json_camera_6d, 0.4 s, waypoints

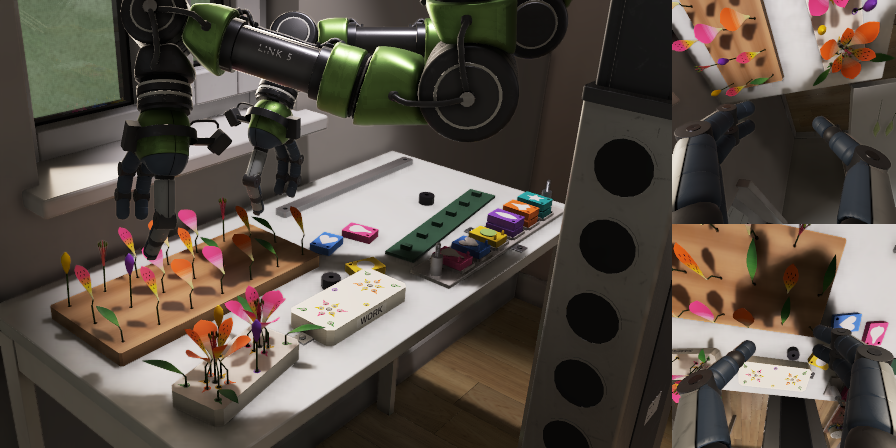R -100 -45 1180, -3 90 43, 44 -37 81, 63, tips 0 -41 145, 12 40 147, -12 39 146. L -228 2 889, -30 84 46, 46 55 -70, 64, tips 0 41 146, 12 -40 147, -12 -40 147. Base. Camera 608, 4 -90 -43
{"right": {"position": [-0.100, -0.045, 1.180], "rotation": [-0.895, -0.218, 0.389, 0.445, -0.372, 0.815], "gripper": 0.063, "thumb": [0.000, -0.041, 0.145], "index": [0.012, 0.040, 0.147], "middle": [-0.012, 0.039, 0.146]}, "left": {"position": [-0.228, 0.002, 0.889], "rotation": [0.838, 0.001, 0.546, 0.456, 0.550, -0.700], "gripper": 0.064, "thumb": [0.000, 0.041, 0.146], "index": [0.012, -0.040, 0.147], "middle": [-0.012, -0.040, 0.147]}, "base": [0.000, 0.000, 0.000]}

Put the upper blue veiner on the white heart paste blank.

{"right": {"position": [-0.094, -0.048, 1.186], "rotation": [-0.895, -0.220, 0.389, 0.445, -0.365, 0.818], "gripper": 0.064, "thumb": [0.000, -0.041, 0.145], "index": [0.012, 0.040, 0.147], "middle": [-0.012, 0.040, 0.146]}, "left": {"position": [-0.221, -0.004, 0.894], "rotation": [0.837, 0.009, 0.548, 0.454, 0.547, -0.703], "gripper": 0.064, "thumb": [0.000, 0.041, 0.146], "index": [0.012, -0.039, 0.147], "middle": [-0.012, -0.040, 0.147]}, "base": [0.000, -0.097, 0.000]}
